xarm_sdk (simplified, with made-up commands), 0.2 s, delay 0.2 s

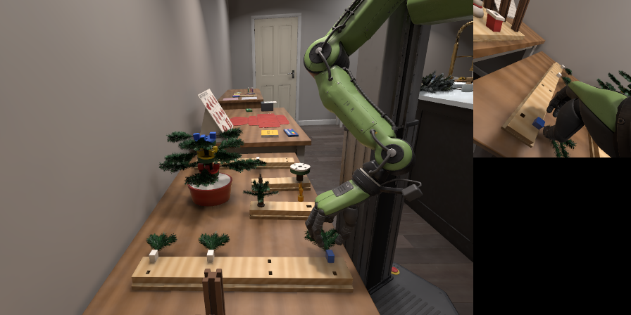R 91 -481 798, -7 -4 -100, -54 -84 7, 26, tips 15 26 124, 24 67 125, 6 68 126, -10 40 66. Base. Camera 422 -892 1170, -83 46 -32, 50 86 -5
arm.set_servo_cartesian([91.1, -481.1, 798.4, 176.0, 2.1, -32.8])
arm.set_gripper_position(232)
arm.move_thumb(14.7, 26.3, 124.2)
arm.move_index(24.1, 67.4, 125.3)
arm.move_middle(6.2, 67.5, 125.7)
arm.move_ring(-10.0, 40.2, 65.8)
base.move(0.0, 0.0, 0.0)

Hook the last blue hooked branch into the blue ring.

arm.set_servo_cartesian([101.1, -486.3, 769.5, 177.7, 2.2, -33.2])
arm.set_gripper_position(163)
arm.move_thumb(14.7, 30.8, 124.2)
arm.move_index(24.1, 62.9, 125.3)
arm.move_middle(6.2, 62.0, 125.2)
arm.move_ring(-10.0, 39.8, 65.1)
